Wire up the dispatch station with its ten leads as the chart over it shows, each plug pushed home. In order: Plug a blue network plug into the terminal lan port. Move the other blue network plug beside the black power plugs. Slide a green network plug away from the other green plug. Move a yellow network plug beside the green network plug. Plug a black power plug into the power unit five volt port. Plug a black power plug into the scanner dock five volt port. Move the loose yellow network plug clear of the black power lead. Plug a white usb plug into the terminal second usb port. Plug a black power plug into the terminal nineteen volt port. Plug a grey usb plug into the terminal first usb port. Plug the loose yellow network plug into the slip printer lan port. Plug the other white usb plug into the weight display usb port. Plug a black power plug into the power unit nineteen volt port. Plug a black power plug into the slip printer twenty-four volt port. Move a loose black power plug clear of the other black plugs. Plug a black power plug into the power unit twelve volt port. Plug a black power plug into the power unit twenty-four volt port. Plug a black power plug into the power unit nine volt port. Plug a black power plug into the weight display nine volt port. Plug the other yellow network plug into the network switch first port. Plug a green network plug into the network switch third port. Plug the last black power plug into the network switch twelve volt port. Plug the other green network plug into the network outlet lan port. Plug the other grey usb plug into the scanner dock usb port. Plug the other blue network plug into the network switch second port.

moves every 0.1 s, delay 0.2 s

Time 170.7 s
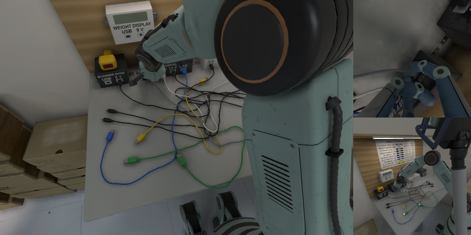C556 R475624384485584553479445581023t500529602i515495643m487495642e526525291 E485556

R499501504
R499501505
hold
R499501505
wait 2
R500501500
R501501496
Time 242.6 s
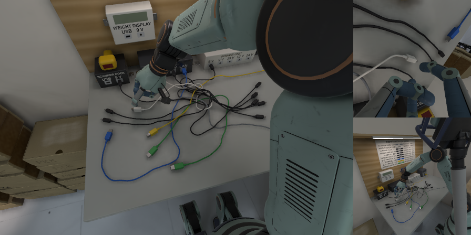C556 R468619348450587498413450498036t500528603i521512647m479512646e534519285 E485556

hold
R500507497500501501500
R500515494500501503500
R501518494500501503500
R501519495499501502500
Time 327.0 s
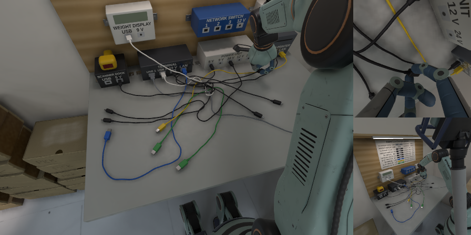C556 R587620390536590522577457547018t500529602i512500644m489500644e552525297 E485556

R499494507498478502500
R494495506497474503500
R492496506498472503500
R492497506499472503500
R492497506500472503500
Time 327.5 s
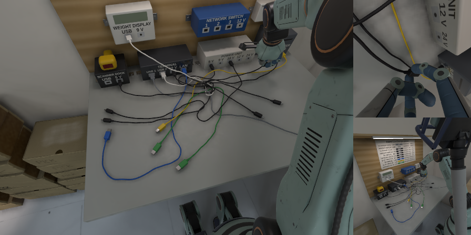C556 R589616394528590532559457569018t500529602i512500644m489500644e555525296 E485556

R493498506501472502500
R492499506503471501500
R492500506504472500500
R492501506505473500500
R493501506506474500500
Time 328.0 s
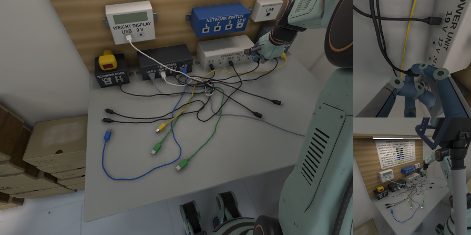C556 R585615398506590543518457588018t500529602i512500644m489500644e557523295 E485556

R493501506507476499500
R495501504506482499500
R496501503504487499500
R498500502502493500500
hold
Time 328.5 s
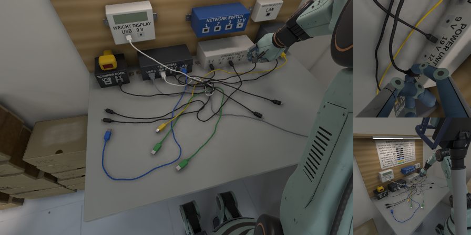C556 R581616401488585551481448583018t500529602i512500644m489500644e560524295 E485556

hold
hold
hold
hold
hold
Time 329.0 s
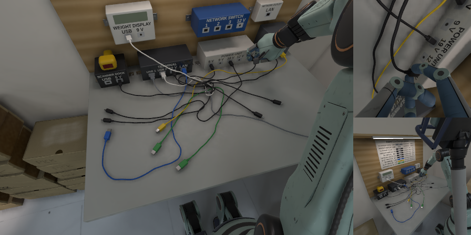C556 R580615401486585551478447582018t500529602i512500644m489500644e561525296 E485556

hold
hold
R496507500501499500500
R491515499502498500500
R487520500502497500500
R486520502502497501500
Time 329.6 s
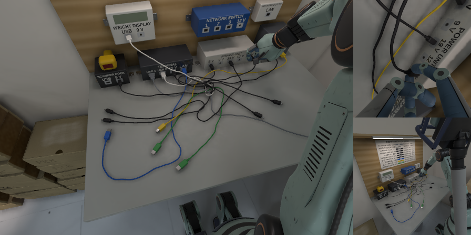C556 R580617401486585551478447582018t500529602i512500644m489500644e561525296 E485556

R489515505502498501500
R493507508
R496503507
hold
R500499500
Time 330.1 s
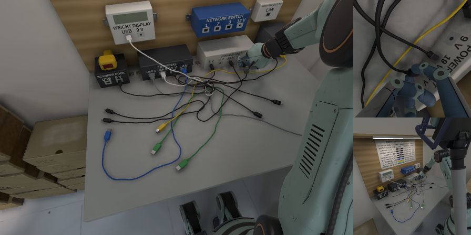C556 R574625403483583553475444579018t500529602i512500644m489500644e560527299 E485556

hold
hold
hold
R500500501501500500500
R500500503502501501500
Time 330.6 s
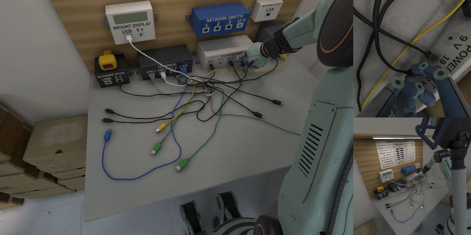C556 R573625404483583553475444579018t500529602i512500644m489500644e560528300 E485556

R500500503
R499500503501500500500
R499500503
R499500503
R499500503
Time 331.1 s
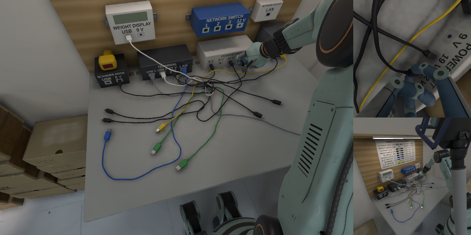C556 R573625405483582555476442578018t500528602i512500644m489499644e560528300 E485556

R499500504
R499501504
R499501504
R499500505
R499500506500500501500
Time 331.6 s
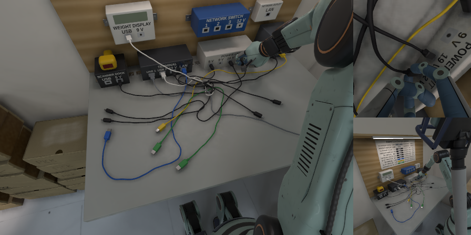C556 R573625406483582555476442578019t500529602i512498643m489497643e560528301 E485556

R499501506498500508500
R500501507497500512500
R499501507499500502500
R497501506503500490500
R495501506505500484500
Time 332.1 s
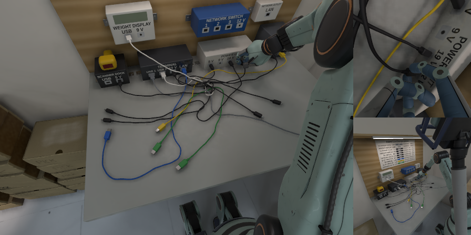C556 R573625408475581553481442580020t500528602i513495642m490495642e562531303 E485556

R495502507504501484500
R497501507501501497500
R499501507498500509500
R501501506498499509500
hold
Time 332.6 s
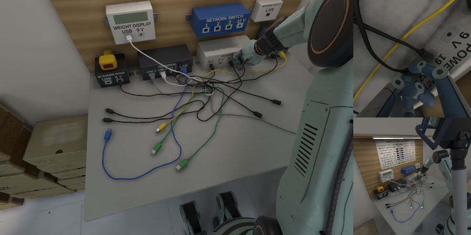C556 R572624409490582557471443577021t500529602i512494642m489493641e558529302 E485556

hold
R500501499
R502502494
R502502495
R501501498
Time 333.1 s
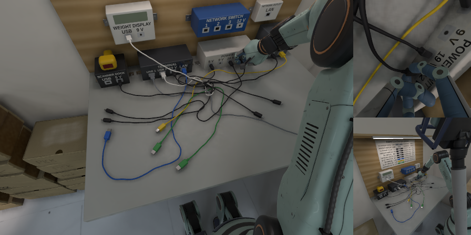C556 R572625408483582555475442578019t500528602i512496643m489495642e560530302 E485556

hold
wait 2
Rt500500501i498502498m501502498
Ri510506499m490506499
hold
Ri510505498m490505498
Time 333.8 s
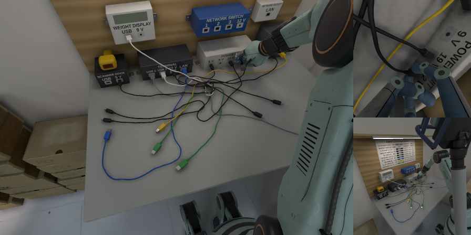C556 R573625407483582555475442578020t500529602i514500644m488499643e560529302 E485556

Ri506506501m493506502
Ri500505503m499506504
Rt500500499i496504504m502505504
Rm504502503
Ri496500501
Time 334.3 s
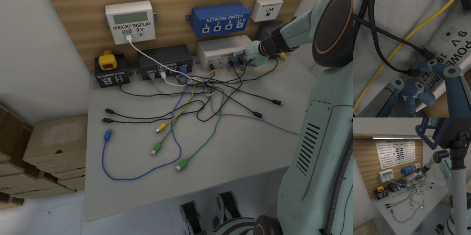C556 R573625407483582555475442578035t500529603i523509644m478509645e560529302 E485556

Ri498500501m502500501
hold
Rt500500501
R500499498
R502491491499501501500
R505484484498504501500
R507483479494511503500
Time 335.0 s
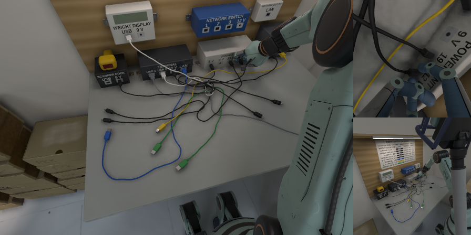C556 R573625407483582555475442578031t500529602i519510647m482510647e560529301 E485556

R507488477489519505500
R508492479487524506500
R508494480487527505500
R508495481487528504500
R508496481488528504500
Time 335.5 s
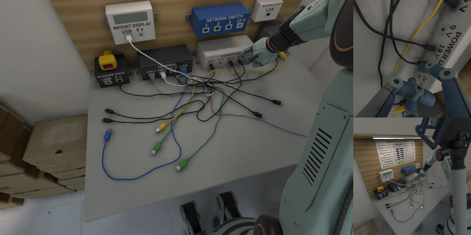C556 R577618396490587548501452588031t500529603i519510647m482510647e558522293 E485556

R508497481490528503500
R508496481490530501500
R508497481491530500500
R508499481492529499500
R508500481493530498500
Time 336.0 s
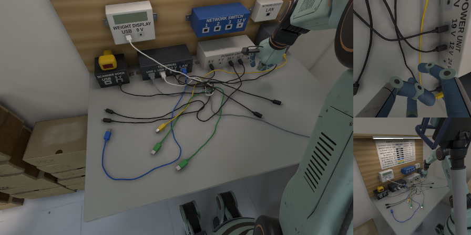C556 R581616385505595531550471582031t500529603i519510647m482510647e556520290 E485556

R508500481494531497500
R508501482495530496500
R508502482496530495500
R507503481497530494500
R507504481497529493500
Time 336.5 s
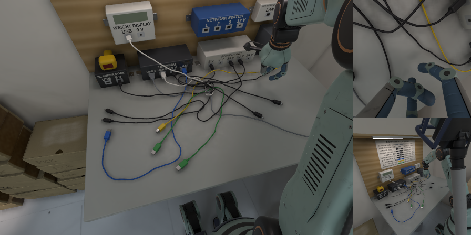C556 R586616375521597512586476546031t500529603i519510647m482510647e554520289 E485556

R508504481498530492500
R508504482499529490500
R507504482500527490500
R507504483501525490500
R505503487501520491500
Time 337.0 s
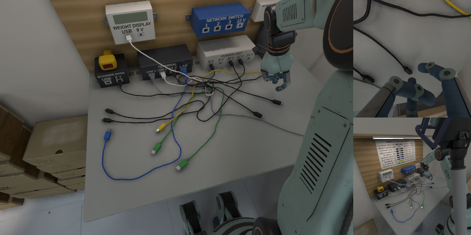C556 R591617364535593493593464496031t500529603i519510647m482510647e553521291 E485556

R503502492501513494500
R502501496501506497500
R501501498500502499500
hold
hold
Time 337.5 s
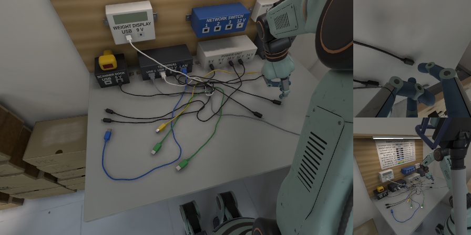C556 R593619357543589483582454467031t500529603i519510647m482510647e553522292 E485556

R500512499500502499500
R500523498499505499500
R500527499499504499500
R500522500
R500512500
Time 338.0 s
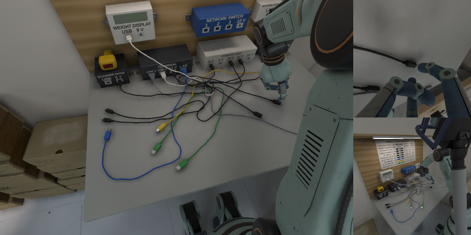C556 R593624357543588481580452465031t500529603i519510647m482510647e553524295 E485556

hold
R500501500
hold
Ri492495500m509495500
Ri483491494m517491494
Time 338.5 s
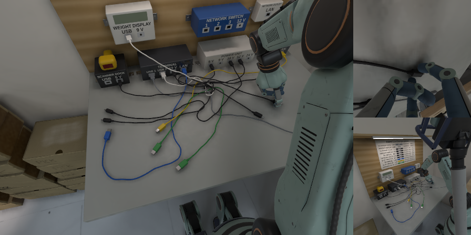C556 R593630357544588480580452464031t500529603i519510647m482510647e553526298 E485556

Ri482490492m518490492
R500500500i480489487m520489487
Ri479491487m521491487
Ri479494488m520494488
Ri480497489m520497489
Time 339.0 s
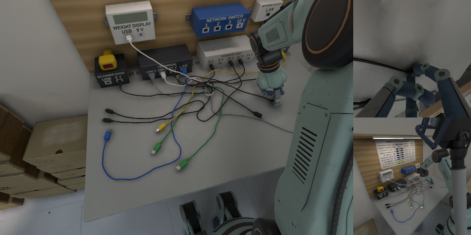C556 R593630357544588480580452464019t500529603i512503645m489503645e553526298 E485556

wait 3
R499489501500499501500
R499479502500497501500
R498480504500489502500
R496488507500481503500
R495493509500477502500
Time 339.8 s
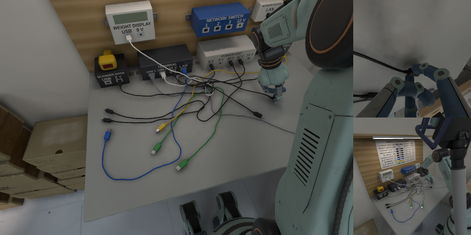C556 R593625357543588481581453465019t500529603i512501645m489501644e553524296 E485556

R495495509500477501500
R495496509500477501500
R495496509501476500500
R496496510501476499500
R496496509500477498500
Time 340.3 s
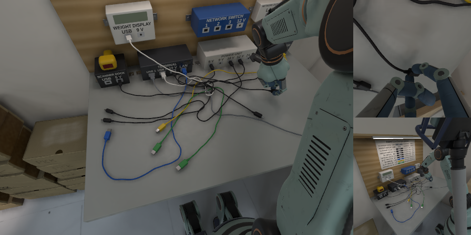C556 R591621362545590499590455501019t500529603i512501645m489501644e551520289 E485556

R496496510500477498500
R495497510500476497500
R497497510500477498500
R497498512499476500500
R498499512499477501500
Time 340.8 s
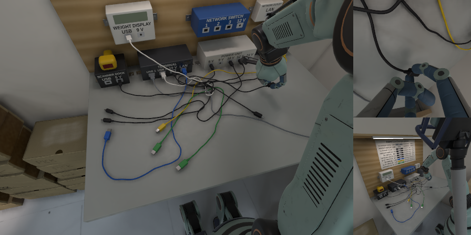C556 R588619368544588519579452539019t500529603i512501645m489501644e550516284 E485556

R499499512499477502500
R499499513499477502500
R499499514500476501500
R499499513501476501500
R498499513501476500500
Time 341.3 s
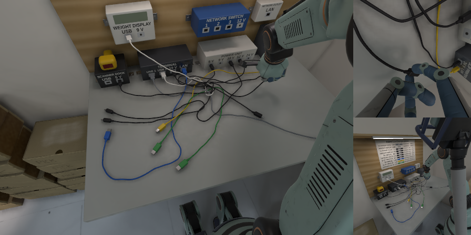C556 R587618375531589534555454570019t500529603i512501645m489501644e552516282 E485556

R499500513502476499500
R499501515503477499500
R499501517502478500500
R499501519501480500500
R500502522501482500500
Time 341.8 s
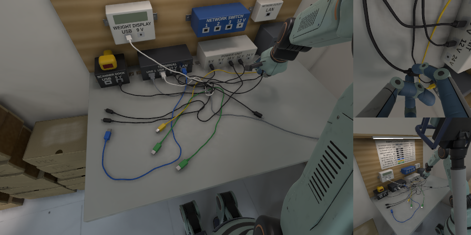C556 R586618383514588546521452585019t500529603i512501645m489501644e554516284 E485556

R500503524501482500500
R501503524501482500500
R501503524501482500500
R501503520501485501500
R501503516501489501500
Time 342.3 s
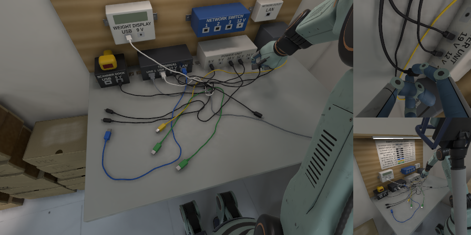C556 R586619395498587549490451587019t500529603i512501645m489501644e559522293 E485556

R500501509501494500500
hold
hold
hold
R500507504502498502500
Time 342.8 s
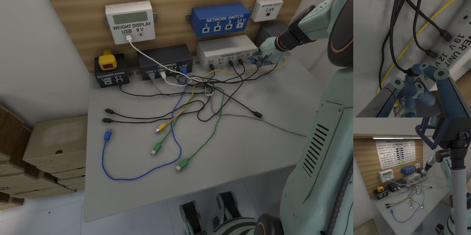C556 R586620402489587549476450583018t500529603i512501645m489500644e563527299 E485556

R500513509503496503500
R500512512503497503500
R498507512502498502500
R498503507
hold
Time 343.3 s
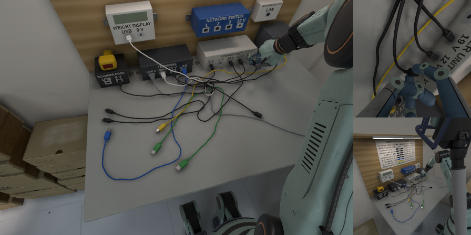C556 R585624405485585551475447581019t500529603i512501645m489500644e565530302 E485556

hold
hold
hold
R500500501501499500500
R499500502502498500500
hold
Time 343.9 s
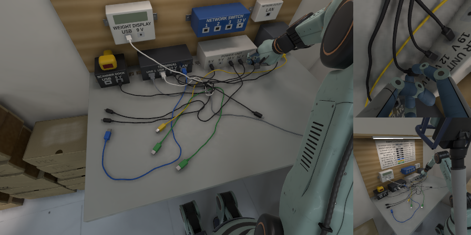C556 R585625407484584551475446580018t500529603i512501645m489500644e565531303 E485556

R499500502
hold
R499500503
R499500503
R499500503
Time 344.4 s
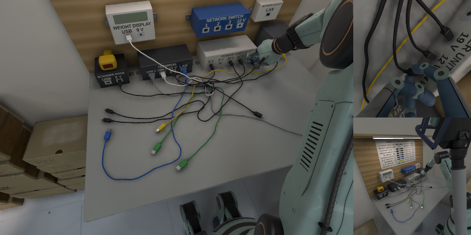C556 R584625408483583553473445579019t500529603i512501645m489500644e565532304 E485556

R499500504
R499500504
R499500504
hold
R499501504
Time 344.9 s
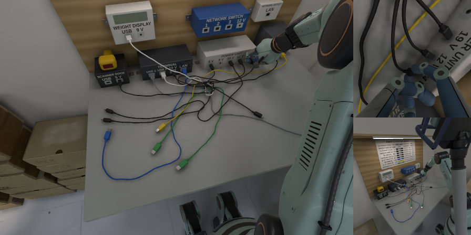C556 R584624409483583552473445579018t500529603i512499644m489498643e565532305 E485556

R499501506500500502500
R500501506498500508500
R500501507497500512500
R499501507500500503500
R497501506503500490500
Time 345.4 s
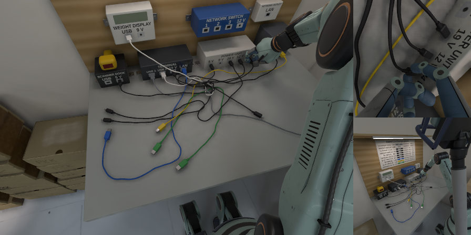C556 R584624411479583551476444580019t500529603i513498643m490496642e567534306 E485556

R495501506505500483500
R496502507504500484500
R498501506501500496500
R500501506498500509500
R501502506498500509500
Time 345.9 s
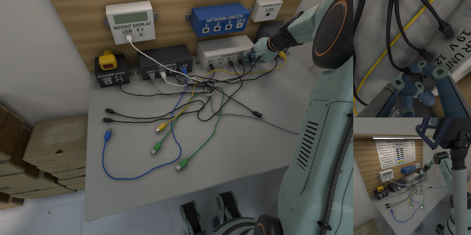C556 R583624412490583554468445577021t500529603i513495642m490492641e563532305 E485556

hold
R499501504
hold
hold
hold
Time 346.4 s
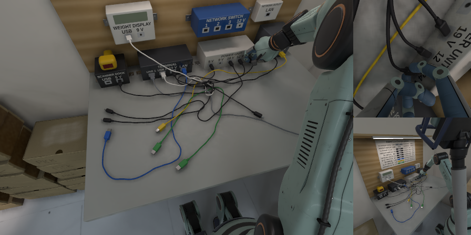C556 R583624413483583553473445579021t500529603i513495642m490493641e565534307 E485556

R499501505
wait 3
R499501504
R500501500
R501501496
R501501496
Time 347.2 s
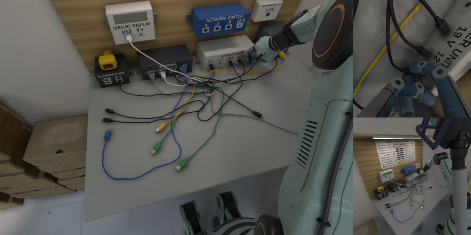C556 R583624413482583553473445579021t500529603i513495642m490492641e566534307 E485556

hold
hold
hold
Ri499503498m499503500
Rt500500499i510506499m490506499
hold
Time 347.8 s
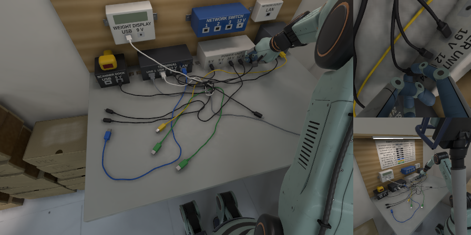C556 R583624411483583553473444579019t500529603i513499644m489497643e566533305 E485556

Ri510505498m490506498
Ri506506501m493507502
Rt500500501i500505503m499507504
Ri496504504m502505505
Ri495502503m504503503
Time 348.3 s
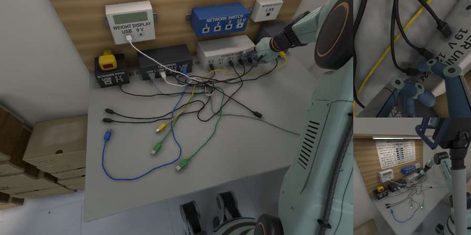C556 R583625411483583553473444579035t500529602i524507643m478506642e566533305 E485556

R500500500m506505503
Rm507508503
Rm506510502
Rm503511501
R499499500m499512500
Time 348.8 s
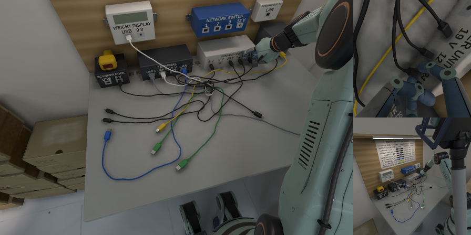C556 R584625411483583553473444579029t500529603i519510647m484508647e565533305 E485556

R499491493m494512499
R498483483499499500500m492510498
R489481470497497498500m488504498
R477483461495494496500m496495500
R467485456494492494500m501493501
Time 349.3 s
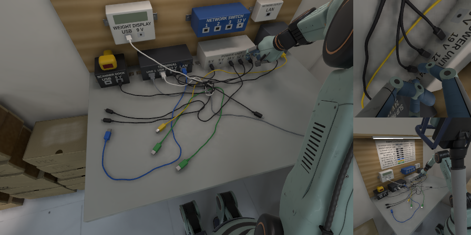C556 R583620405483584552472445579035t500529603i519510647m481519646e565530302 E485556

R463487454493491494500m505493502
R461487453492490494500
R460487452492490494500
R461488453492490495500
R461488453492490495500
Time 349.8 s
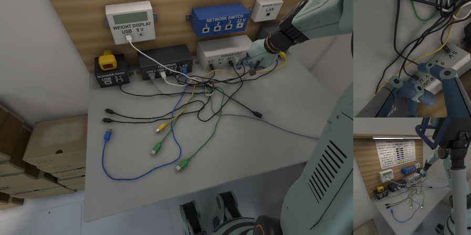C556 R565612381485590540455458578032t500529603i519510647m481511647e554516283 E485556

R461488453492490495500
R461488453491490496500
R460489454491490496500
R459490456492489497500
R455492459493488498500
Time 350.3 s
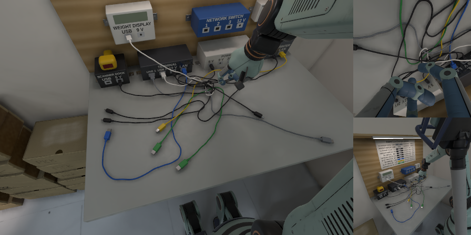C556 R544606355487596525438473573032t500529603i519510647m481511647e548509263 E485556

R450494463494488500500
R447498470495488501500
R443502476496487503500
R441506484497487505500
R441509491498487506500
